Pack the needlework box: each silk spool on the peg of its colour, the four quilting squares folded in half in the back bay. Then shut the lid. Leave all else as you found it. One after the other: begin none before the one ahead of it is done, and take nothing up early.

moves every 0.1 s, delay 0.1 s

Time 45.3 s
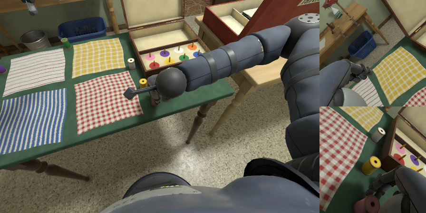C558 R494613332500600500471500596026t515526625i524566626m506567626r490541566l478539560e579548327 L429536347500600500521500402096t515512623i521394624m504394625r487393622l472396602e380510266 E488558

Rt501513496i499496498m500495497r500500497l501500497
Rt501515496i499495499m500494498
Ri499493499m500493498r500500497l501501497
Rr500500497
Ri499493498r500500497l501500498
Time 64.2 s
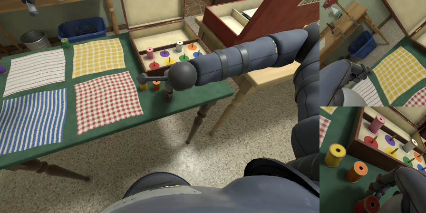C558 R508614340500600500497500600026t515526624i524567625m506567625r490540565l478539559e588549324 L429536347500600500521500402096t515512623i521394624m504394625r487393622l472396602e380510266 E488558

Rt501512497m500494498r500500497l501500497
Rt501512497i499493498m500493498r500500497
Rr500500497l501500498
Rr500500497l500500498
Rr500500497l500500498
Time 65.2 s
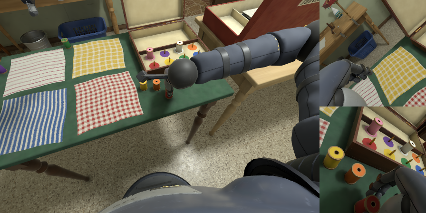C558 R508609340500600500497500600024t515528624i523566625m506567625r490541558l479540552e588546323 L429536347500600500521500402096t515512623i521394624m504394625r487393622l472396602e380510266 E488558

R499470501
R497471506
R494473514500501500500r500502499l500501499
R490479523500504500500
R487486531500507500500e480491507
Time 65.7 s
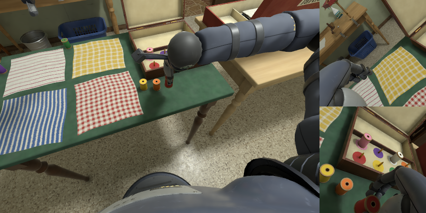C558 R506594344500600500498500600024t515528624i523566625m506567625r490542556l478542551e586539324 L429536347500600500521500402096t515512623i521394624m504394625r487393622l472396602e380510267 E488558

R484493537500511500500e476492509
R483497541500513500500e470496510
R482500541500514500500e466501511
R483501540501514500500
R485502535501512500500
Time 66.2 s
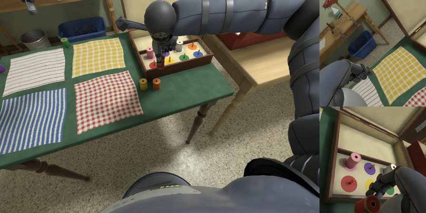C558 R497592365500600499520501598024t515528624i523566625m506567625r490543556l478542551e570537329 L429536347500600500521500402096t515512623i521394624m504394625r487393622l472396602e380510266 E488558

R488505528501508500500
R492507520501505500500
R496509511
R499509504
R500509501
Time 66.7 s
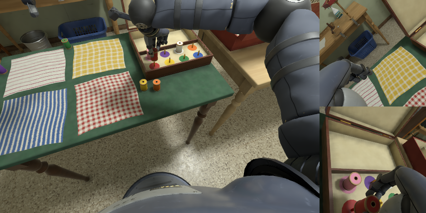C558 R492595377500600500531500595024t515528624i523566625m506567625r490543556l478542551e562540331 L429536347500600500521500402096t515512623i521394624m504394625r487393622l472396602e380511266 E488558

R500508500
R500507500
R500508500
R500509500
R500510500
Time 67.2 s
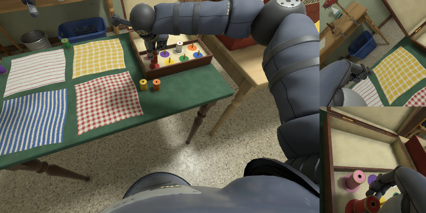C558 R492600377500600500531500595024t515528624i523566625m506567625r490543556l478542551e562542331 L429536347500600500521500402096t515512623i521394624m504394625r487393622l472396602e380511266 E488558

R500510500
R500509500
R500506499
R500504499
hold
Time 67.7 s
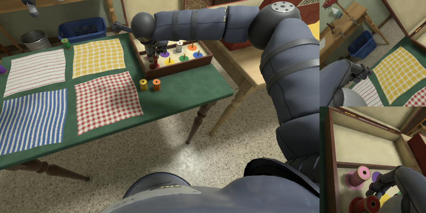C558 R492604377500600500531500595024t515528624i523566625m506567625r490543556l478542551e561544331 L429536347500600500521500402096t515512623i521394624m504394625r487393622l472396602e380511266 E488558

hold
hold
Rt500506499i500497500m500497499
Rt500499500i500499500m500499500
Rt500499500i500501500m500501500
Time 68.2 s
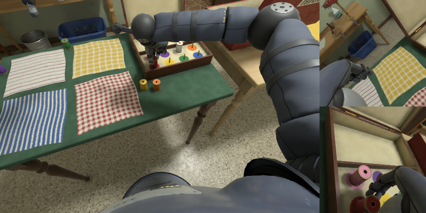C558 R492605377500600500531500595025t515527624i524566625m506567625r490543556l478542551e561545331 L429536347500600500521500402096t515512623i521394624m504394625r487393622l472396602e380511266 E488558

Rt500498500i500503500m500503500
Rt500497500i500504500m500504500
Rt500494500i500507500m500506500r500499502l500499501
Rt500494500m500505500r500500504l501498504
Rr500499503l500499503
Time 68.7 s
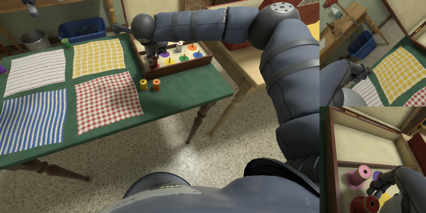C558 R492605377500600500531500595038t515521624i524574625m506574625r490542558l478541552e561545331 L429536347500600500521500402096t515512623i521394624m504394625r487393622l472396602e380511266 E488558

Rr500498506l501498505
Ri500501500l500500503
Rr500499505l500500503
Rr500500502l500500502
Rr500500502
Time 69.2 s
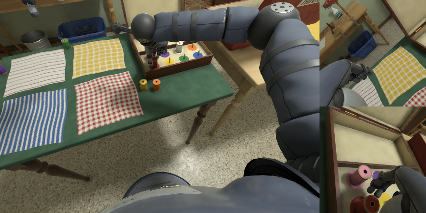C558 R492605377500600500531500595041t515519624i524575625m506575625r490540565l478540558e561545331 L429536347500600500521500402096t515512623i521394624m504394625r487393622l472396602e380511266 E488558

Rt500499500
Rl501500501
R500498500
R500496500l501499501
R501491500
R501486499
R501482494
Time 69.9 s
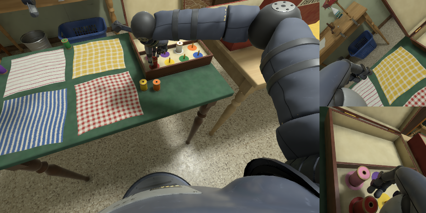C558 R492602377500600500531500595042t515518624i524575625m506575625r490540566l479539560e562543331 L429536347500600500521500402096t515512623i521394624m504394625r487393622l472396602e380511266 E488558

R501481488500499500500
R502484479500498500500
R504491469500497500500
R505499463500496500500
R505504463500496500500
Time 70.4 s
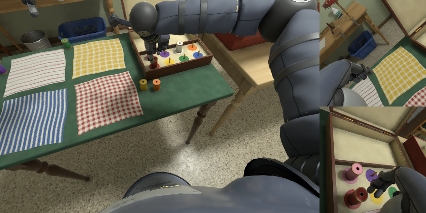C558 R493595366500600500528500596042t515518624i524575625m506575625r490540566l479539560e567539330 L429536347500600500521500402096t515512623i521394624m504394625r487393622l472396602e380511266 E488558

R504511468499496500500
R502518476499497500500
R501522485
R501522492
R500521496
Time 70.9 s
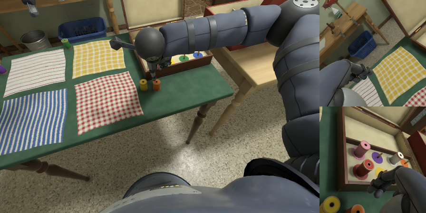C558 R495603352500600500523500597042t515518624i524575625m506575625r490540566l479539560e569543330 L429536347500600500521500402096t515512623i521394624m504394625r487393622l472396602e380511266 E488558

R500519498
R500516500
R500515500
R500512500
R500508500
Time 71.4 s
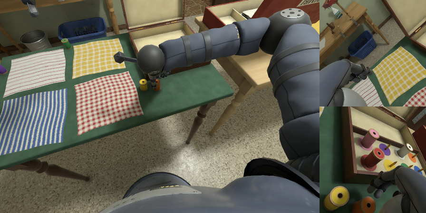C558 R495612352500600500523500597042t515518624i524575625m506575625r490540566l479539560e568548330 L429536347500600500521500402096t515512623i521394624m504394625r487393622l472396602e380511266 E488558

R500505500
hold
hold
hold
Rt500508500i500492500m500492500
Rt500511500i500488500m500488500
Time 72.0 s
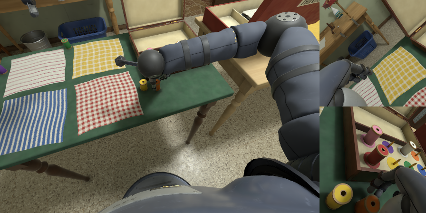C558 R495614352500600500523500597038t515520624i524573625m506573625r490540566l479539560e568549330 L429536347500600500521500402096t515512623i521394624m504394625r487393622l472396602e380511266 E488558

Rt500505500i500495500m500496500
Rt500504499i500499499m500499499r500500499l500500499
Rt501509498i499498499m500497498r500500497l500500498
Rt501513497i499495499m500494498l501500497
Rt501511497i499494499r500500497
Rt501511497i499493498m500493498r500500497l501500497
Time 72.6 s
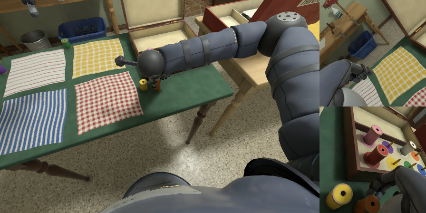C558 R495614352500600500523500597025t515528624i523568625m506567625r490540564l479539557e568549330 L429536347500600500521500402096t515512623i521394624m504394625r487393622l472396602e380511266 E488558

Rr500500497
Rr500500497l500500498
Rt500512497r500500497l500500498
R500497500
R500493500r500501498l500501498
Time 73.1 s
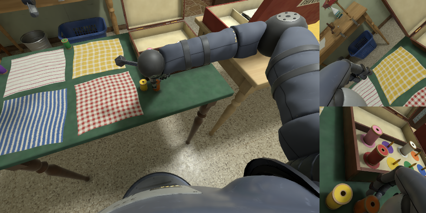C558 R495614352500600500523500597024t515527624i523567625m506566625r490540559l479539554e568548330 L429536347500600500521500402096t515512623i521394624m504394625r487393622l472396602e380511266 E488558

R500486500
R500478499
R500472500t501512497r499501499l500501499
R501469500
R503470503
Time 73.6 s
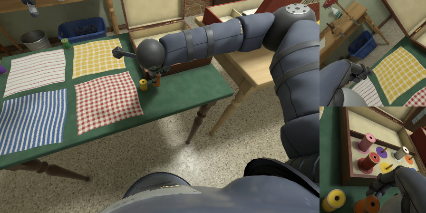C558 R495603352500600500523500597024t515527624i523567625m506566625r490541557l479541552e570542330 L429536347500600500521500402096t515512623i521394624m504394625r487393622l472396602e380511266 E488558

R507472509r500501499l500501499
R513476517500499500500
R519483525500497500500
R524491531500496500500r500502499
R527496535500496500500
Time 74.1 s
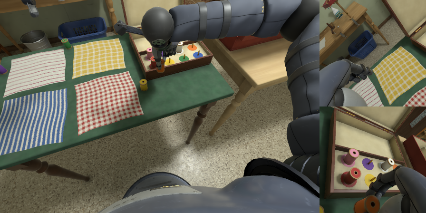C558 R502591361500600500520500598024t515527624i523567625m506566625r490542556l478542551e579537327 L429536347500600500521500402096t515512623i521394624m504394625r487393622l472396602e380511266 E488558

R528499537500495500500
R528500537500494500500
R528500536501495500500
R528500536501495500500
R528500537500494500500
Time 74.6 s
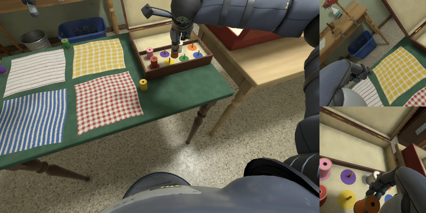C558 R517591380500600500511500599024t515527624i523567625m506566625r490543556l478542551e589539323 L429536347500600500521500402096t515512623i521394624m504394625r487393622l472396602e380511266 E488558

R527500537500494500500
R527500536501495500500
R527500536501495500500
R527500534501495500500
R524502530500496500500
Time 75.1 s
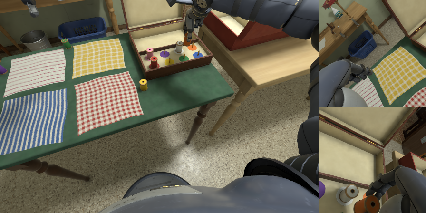C558 R532591401500600500500500600024t515527624i523567625m506566625r490543556l478542551e592541321 L429536347500600500521500402096t515512623i521394624m504394625r487393622l472396602e380511266 E488558

R518505524500498500500
R511507516501499500500
R506508508
R502509503
R501510500
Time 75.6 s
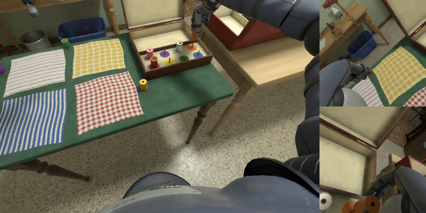C558 R539594410500600500497500600024t515527624i523567625m506566625r490543556l478542551e590544322 L429536347500600500521500402096t515512623i521394624m504394625r487393622l472396602e380511266 E488558

R500509500
R500508500
R500507500
R500508499
R500509499
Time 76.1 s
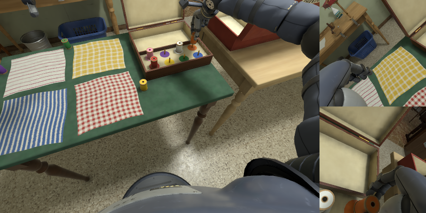C558 R539599410500600500497500600024t515527624i523567625m506566625r490543556l478542551e590545322 L429536347500600500521500402096t515512623i521394624m504394625r487393622l472396602e380511266 E488558

R500510500
R500511500
R500509500
R500506500
R500504500
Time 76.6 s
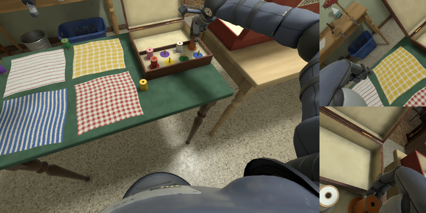C558 R539604410500600500497500600024t515527624i523567625m506566625r490543556l478542551e590548323 L429536347500600500521500402096t515512623i521394624m504394625r487393622l472396602e380511266 E488558

hold
hold
hold
Rt501506499i500497500m500497499
Rt500501500i500499500m500499500
Rt500499500i500501500m500502500
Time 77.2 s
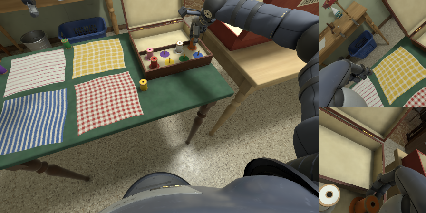C558 R539605410500600500497500600025t515527624i524567625m506567625r490543556l478542551e590548323 L429536347500600500521500402096t515512623i521394624m504394625r487393622l472396602e380511266 E488558

Rt500498500i500503500m500503500
Rt500497500i500504500m500504500
Rt500493500i500507500m500507500r500499502l500499501
Rr500496504l501498505
Rm500504500r500499505l500499504
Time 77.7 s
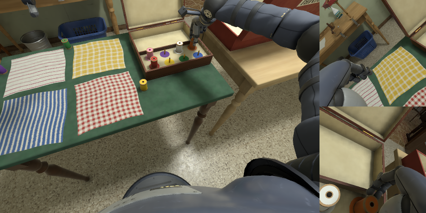C558 R539605410500600500497500600038t515521624i524573625m506574625r490543557l478541551e590548323 L429536347500600500521500402096t515512623i521394624m504394625r487393622l472396602e380511266 E488558

Rt500498500r500499503l501498504
Ri500501500r500501504l501499504
Rl501499504
Rr500500503
hold
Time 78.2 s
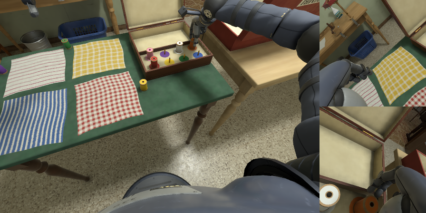C558 R539605410500600500497500600043t514518624i524576625m506576625r490541564l479539559e590548323 L429536347500600500521500402096t515512623i521394624m504394625r487393622l472396602e380511266 E488558

Rr500500502
Rr500499501
R500498499r500499501
R500495499
R499491499
R498486498
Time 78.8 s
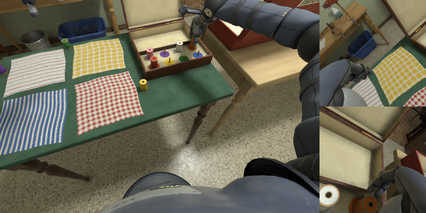C558 R539603410500600500497500600043t514518624i524576625m506576625r490540566l479539559e590547322 L429536347500600500521500402096t515512623i521394624m504394625r487393622l472396602e380511266 E488558

R495483494
R489482489
R482485482500499500500
R475489475500497500500
R471493471500495500500
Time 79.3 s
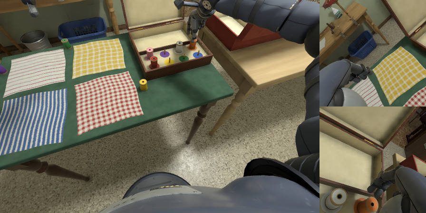C558 R531595402500600501495499600043t514518624i524576625m506576625r490540566l479539559e592543322 L429536347500600500521500402096t515512623i521394624m504394625r487393622l472396602e380511266 E488558

R469497469499492500500
R468500468499489500500
R468501467500488500500
R467501467500488500500e497495501
R467502467499488500500e493495503
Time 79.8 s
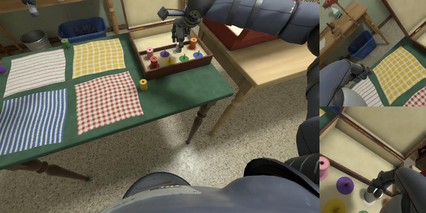C558 R514594385500600501476499597043t514518624i524576625m506576625r490540566l479539559e591541322 L429536347500600500521500402096t515512623i521394624m504394625r487393622l472396602e380510266 E488558

R467502467499488500500e492499504
R467501467499488500500
R468501467500488501500
R467502467500488501500
R469503468500489500500
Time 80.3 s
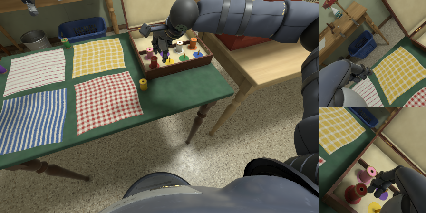C558 R496595367500600500454500589043t514518624i524576625m506576625r490540566l479539559e586541324 L429536347500600500521500402096t515512623i521394624m504394625r487393622l472396602e380510266 E488558

R471506470500490500500
R475510474499492500500
R479515479
R484518484500498500500
R488520488
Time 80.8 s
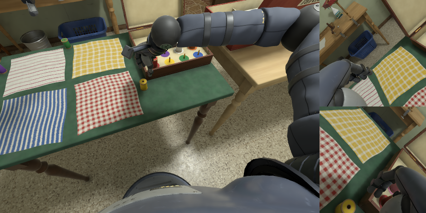C558 R483601354500600500444500583043t514518624i524576625m506576625r490540566l479539559e578544328 L429536347500600500521500402096t515512623i521394624m504394625r487393622l472396602e380510266 E488558

R493519493
R497519497
R499518499
R500517500
R500513500
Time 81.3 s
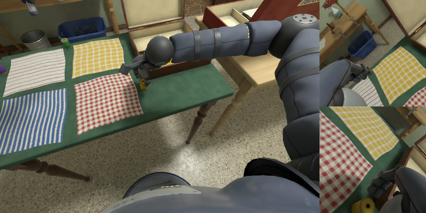C558 R481611352500600500444500583043t514518624i524576625m506576625r490540566l479539559e575550328 L429536347500600500521500402096t515512623i521394624m504394625r487393622l472396602e380510266 E488558

R500509500
hold
R501501500
hold
hold
R500500500
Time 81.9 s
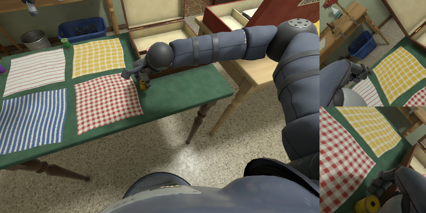C558 R481614352500600500444500583043t514518624i524576625m506576625r490540566l479539559e575551328 L429536347500600500521500402096t515512623i521394624m504394625r487393622l472396602e380510266 E488558

Rt501508500i500492500m500492500
Rt501511500i500489500m500488500
Rt500511500i500489500m500489500
Rt500503500i500499500m500499500
Rt500507498i499499499m500499498r500500498l500501498
Rt501511497i499497499m500497498r500500497l501500497
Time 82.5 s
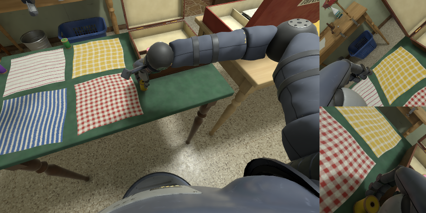C558 R481614352500600500444500583027t515526624i524568625m506567625r490540566l479539559e575551328 L429536347500600500521500402096t515512623i521394624m504394625r487393622l472396602e380510266 E488558

Rr500500497l501500497
Rt501510497i499493498m500494498r500500497l501500497
Rt501510498i499492498m500493498r500500497
Rr500500497l500500498
Rt501511497r500500497l500500498
